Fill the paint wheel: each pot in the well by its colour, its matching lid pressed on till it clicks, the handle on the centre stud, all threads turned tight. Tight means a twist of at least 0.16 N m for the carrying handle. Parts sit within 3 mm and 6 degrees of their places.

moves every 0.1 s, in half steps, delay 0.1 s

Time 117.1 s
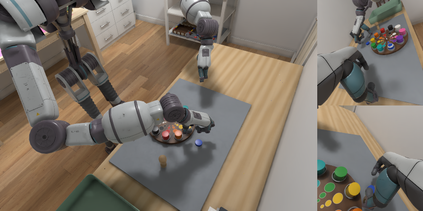C549 R527698368500600500600500508028t524524633i525592635m509554592e390643344 L542681453499600499507501600028t525475633i525409635m509446593e512598583

R507562469500496500500
R503548488
R500528500
hold
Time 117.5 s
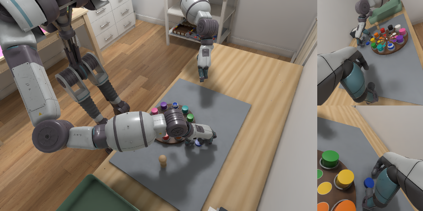C549 R528708364500600500600500509028t524524633i525592635m509554592e390645346 L542681453499600499507501600028t525475633i525409635m509446593e512599583

hold
hold
R498506499t500502500i500498500
R498510499t500505500i501495500
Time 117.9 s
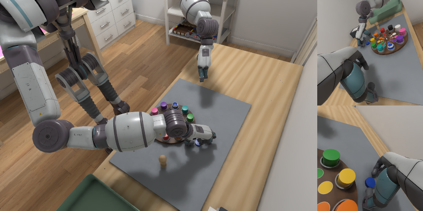C549 R528708365500600500600500509028t524524633i525592635m509554592e390645346 L542681453499600499507501600028t525475633i525409635m509446593e512599583

R500510500
Rt500504500i501495500
R500504500t500503500i500495500
Ri500495500
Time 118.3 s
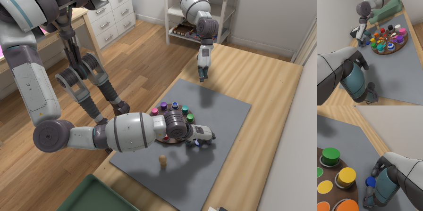C549 R528709364500600500600500509020t524530633i526586635m509554592e390646347 L542681453499600499507501600028t525475633i525409635m509446593e512598583

Rt500502500i500495500
Rt499503500i500495500
Rt500499500i500499500
Rt500501499i500499499m500500499
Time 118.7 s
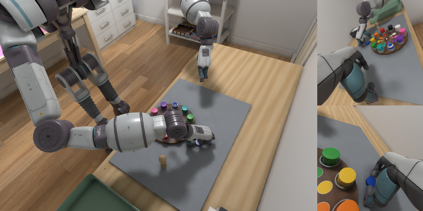C549 R529709364500600500600500509016t524532633i526583635m509554592e390646347 L542681453499600499507501600028t525475633i525409635m509446593e512599583

R498500499t501502499i501497499m500499496
R497478501500498500500
R497452505500494500500t500503499i500496499m500500496
R491430522500488500500t500503499i500496499m500500496e496472476
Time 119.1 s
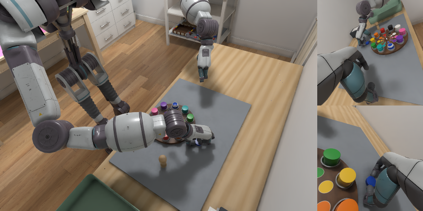C549 R528707365500600500599500510015t525532633i526582635m509553589e390645346 L542681453499600499507501600028t525475633i525409635m509446593e512599583

R482428543500482500500m500500496e494472475
R471442565500478500500t500503499i501495499m500500496e490482482
R462462583500476500500m500500496
R458482594502476501500
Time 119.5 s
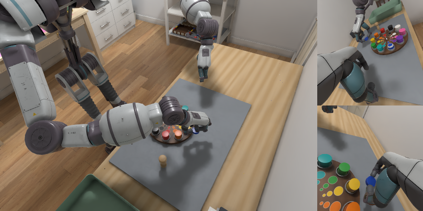C549 R524693375501600500597499523014t525533633i526582635m509553584e389641342 L542681453499600499507501600028t525475633i525409635m509446593e512599583

R457494596501476503500m500501497
R457500596501476503500
R457500596502476501500
R457500596502476501500m500501498
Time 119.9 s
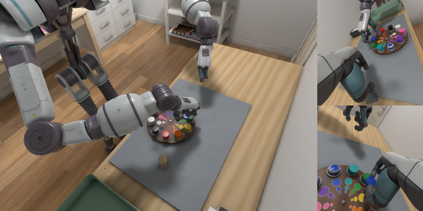C549 R515692394500600500592500539015t525533633i526582635m509554580e386642342 L542681453499600499507501600028t525475633i525409635m509446593e512599583

R458500594502478501500e503508507
R462504587502480501500
R467506576500482500500
R476512553500486500500
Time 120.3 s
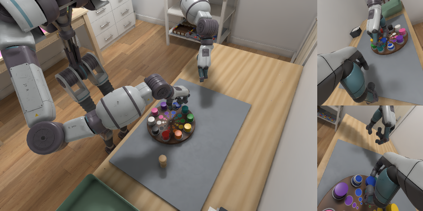C549 R507692413501600500585499553015t525533633i526582635m509555579e386645344 L542681453499600499507501600028t525475633i525409635m509446593e512599583

R486516534502490501500
R494514513
R500506504
hold
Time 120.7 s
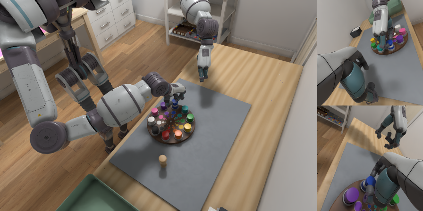C549 R504695419500600500582500558015t525533633i526582635m509555579e387647346 L542681453499600499507501600028t525475633i525409635m509446593e512599583

hold
R500508500
R502514501
R502518501
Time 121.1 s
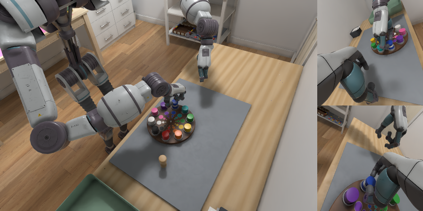C549 R504696420500600500582500558015t525533633i526582635m509555579e387647346 L542681453499600499507501600028t525475633i525409635m509446593e512599583

R502516501
R500516500
R498516499
hold
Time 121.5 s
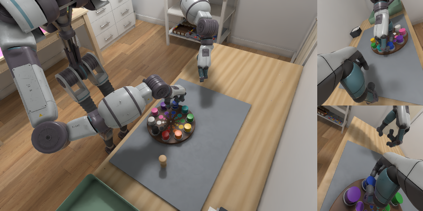C549 R504699420500600500582499558015t525533633i526582635m509555579e386648347 L542681453499600499507501600028t525475633i525409635m509446593e512599583

hold
R502504501
hold
Rt500502500i500497499 Lt499498500i500502500
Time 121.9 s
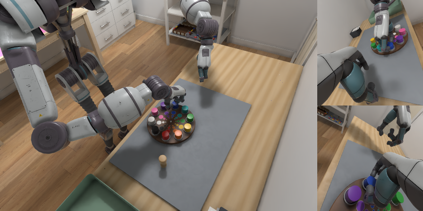C549 R504699420500600501582499558015t525533633i526582635m509555579e386649347 L542681453499600499507501600028t525475633i525409635m509446593e512599583

R500502500t500501500i500499500 Lt500495500i501505500
R500500500t500499500i500501500 Lt500495500
R500500500 Lt500496500i501505500
Rt500499500i500501500 Lt500497500i501505500
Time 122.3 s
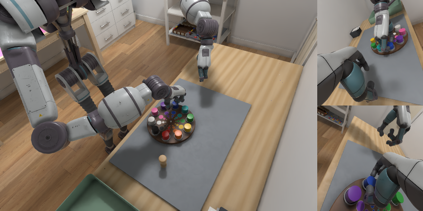C549 R504699420500600501582499558016t525532633i526583635m509555579e386649347 L542681453499600499507501600021t524471633i525413635m509446593e512599583

Rt500499500i500501500 Li500505500
Rt500496500i500503500 Lt500498500i500505500
Rt500492500i499508500m500499504 Lt500497500i500505500
R500496500t500492500m500499508 L498502496t500497500i501505500
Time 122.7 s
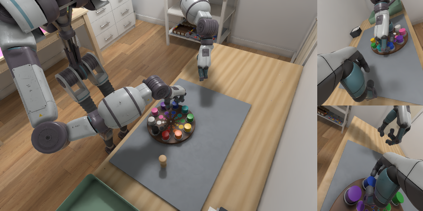C549 R504699420500600500582499558023t525528633i526587635m509555579e386649347 L542681453499600499507501600014t525467633i526420635m509446593e512599583

R498476492500502500500t500497500m500498509 L489506479500498500500t500496500i501505500
R495458478500506500500m500500508 L476512459500496500500t500496500i501505500
R489458446500512500500m500501506 L462518436500494500500i500505500
R482472416500518500500m500501504 L453524421501492498500t499497500i500505500
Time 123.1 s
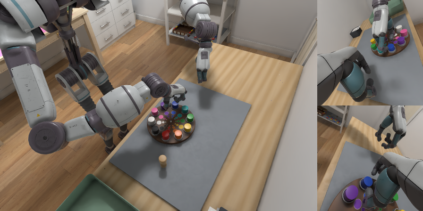C549 R503693415500600500584500554028t525525633i525592635m509554590e384646344 L537683446499600499505501600006t525463633i527427635m509446593e514602578

R476486395500522500500 L451526413501490498500t499497500i500505500
R475496393500524500500m500500501e435474464 L450524410498488499500t500496500i501505500e523530434
R475502393500524500500 L449524412498488499500t500495500i500505500
R477502394500524500500 L451524415498490499500t500495500i500504500
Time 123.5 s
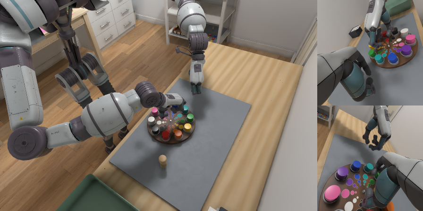C549 R498691393501600500592499540028t525525633i525592635m509554592e371641337 L527688427499600499497501600000t524459633i528433635m509446593e519608564

R475504393500522500500 L454526422500492500500t500495500i500502500
R475504393500522500500 L459522430500492500500t500495500
R475502393500522500500 L468518445499494497500t500495500
R476504395500524500500 L478518463499496497500t500495500
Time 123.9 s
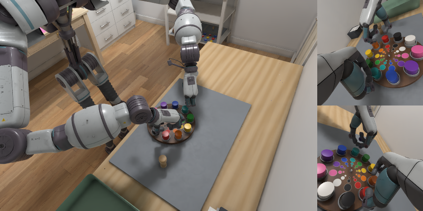C549 R494692374501600501597499526028t525525633i525592635m509554592e361638333 L519693414499600500492500600000t524454634i528435635m509446593e520615554

R477502394500524500500 L490526482t500500499
R476504395500522500500e457474485 L496538495t501499499i501503499m500500498
R477506401499520502500e464476487 L500544500t501499499m500500496
R480508412499520502500e470484491 L500546504t501496499i501503500
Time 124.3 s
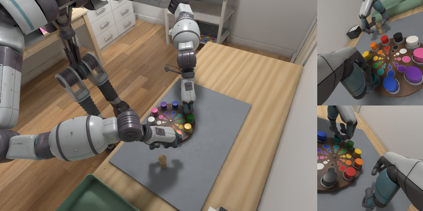C549 R488692352501600501599499510028t525525633i525592635m509554592e351633330 L517696410500600499490501600000t524452632i528436634m509446592e520619549

R488518436500514500500e479496496 L499516506502500501500i500503500m500500496
R498520458498508499500e487500499 L500486500m500500496e507488500
R501512479498504499500 L515478465m500500496e514490466
L528478428m500500496e515496431
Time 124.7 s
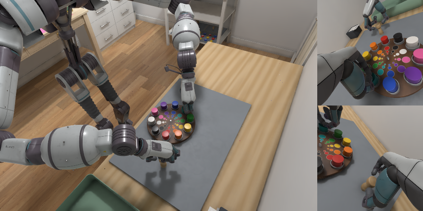C549 R485696340500600501600500501028t525525633i525592635m509554592e347632329 L517695409499600499490501600000t524452633i528436635m509446586e520619548

R500498500 L524492428m500500496e511504429
L517504450m500500496
L509526478m500500496
L504534493t501496498m500499497
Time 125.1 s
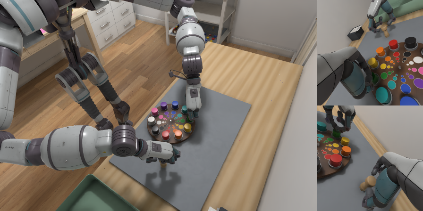C549 R485696339501600501600499501028t525525633i525592635m509554592e346632329 L522695397499600500491500600000t524452633i528436635m509446581e522619536

L501540503
L500544504m500499499
L500516504
L498486499
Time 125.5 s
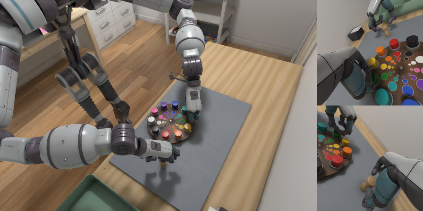C549 R485695340501600500600499501028t525525633i525592635m509554592e346631329 L522697396500600498490502600000t524452631i528437632m509445579e521621534

L490478463e507492467
L477478427e506498430
L472490424
L481508448
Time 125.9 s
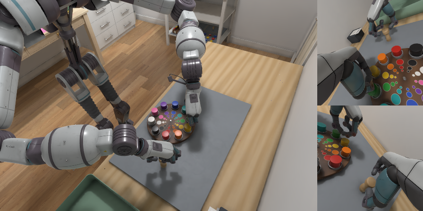C549 R486695339501600500600499501028t525525633i525592635m509554592e346632329 L519693385499600499491501600000t524452633i528436635m509444579e522621524

L492524476
L499536494
L501544503
L501542506
